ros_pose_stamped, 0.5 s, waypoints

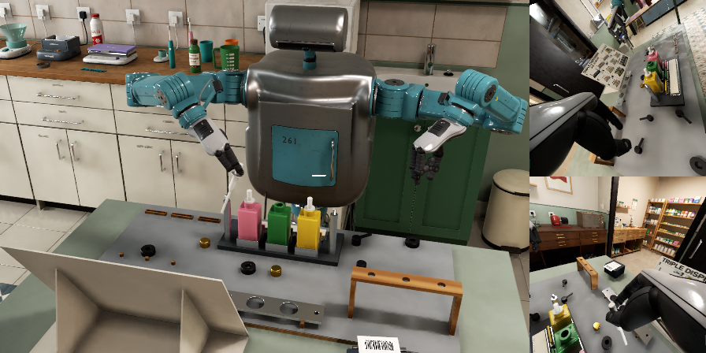R 565 -78 277, -28 45 -85, 87 49 -2, 0, tips 15 36 124, 16 57 125, 7 45 63. L 465 330 254, -1 0 -100, -71 71 0, 11, tips 15 -28 124, 15 -65 126, 6 -43 74. Base. Camera 1622 247 834, -86 -21 -46, -24 97 0
right_pose: {position: {x: 0.5653, y: -0.0784, z: 0.2770}, orientation: {x: -0.486, y: -0.829, z: -0.131, w: 0.244}}
right_gripper: {position: 0.0002}
right_thumb: {thumb_x: 0.0152, thumb_y: 0.0357, thumb_z: 0.1243}
right_index: {index_x: 0.0159, index_y: 0.0570, index_z: 0.1253}
right_middle: {middle_x: 0.0065, middle_y: 0.0447, middle_z: 0.0634}
left_pose: {position: {x: 0.4647, y: 0.3301, z: 0.2544}, orientation: {x: 0.382, y: -0.924, z: 0.000, w: 0.003}}
left_gripper: {position: 0.0108}
left_thumb: {thumb_x: 0.0149, thumb_y: -0.0285, thumb_z: 0.1239}
left_index: {index_x: 0.0154, index_y: -0.0652, index_z: 0.1258}
left_middle: {middle_x: 0.0062, middle_y: -0.0434, middle_z: 0.0741}
base: {forward: 0.0000, left: 0.0000, turn_left: 0.000}

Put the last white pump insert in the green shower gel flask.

right_pose: {position: {x: 0.4900, y: -0.0021, z: 0.2726}, orientation: {x: -0.347, y: -0.816, z: -0.175, w: 0.428}}
right_gripper: {position: 0.0000}
right_thumb: {thumb_x: 0.0162, thumb_y: 0.0466, thumb_z: 0.1211}
right_index: {index_x: 0.0175, index_y: 0.0470, index_z: 0.1212}
right_middle: {middle_x: 0.0065, middle_y: 0.0446, middle_z: 0.0632}
left_pose: {position: {x: 0.4646, y: 0.3301, z: 0.2541}, orientation: {x: 0.382, y: -0.924, z: 0.000, w: 0.003}}
left_gripper: {position: 0.0104}
left_thumb: {thumb_x: 0.0149, thumb_y: -0.0286, thumb_z: 0.1239}
left_index: {index_x: 0.0153, index_y: -0.0649, index_z: 0.1257}
left_middle: {middle_x: 0.0062, middle_y: -0.0435, middle_z: 0.0742}
